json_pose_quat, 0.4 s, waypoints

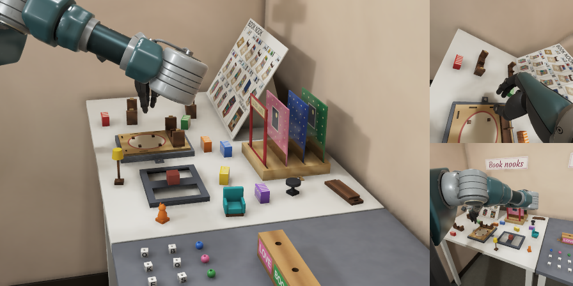R 467 -18 903, 5 4 -100, 81 59 6, 22, tips 15 28 124, 23 66 125, 6 65 125, -10 40 66, -21 39 60. Base. Camera -440 -1279 1462, 62 67 -40, 74 -68 1
{"arm": {"position": [0.467, -0.018, 0.903], "rotation": [0.012, 0.452, 0.891, 0.028], "gripper": 0.022, "thumb": [0.015, 0.028, 0.124], "index": [0.023, 0.066, 0.125], "middle": [0.006, 0.065, 0.125], "ring": [-0.010, 0.040, 0.066], "little": [-0.021, 0.039, 0.060]}, "base": [0.000, 0.000, 0.000]}

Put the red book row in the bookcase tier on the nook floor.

{"arm": {"position": [0.452, 0.056, 0.898], "rotation": [0.012, 0.642, 0.767, 0.016], "gripper": 0.040, "thumb": [0.015, 0.020, 0.124], "index": [0.023, 0.074, 0.125], "middle": [0.006, 0.075, 0.125]}}
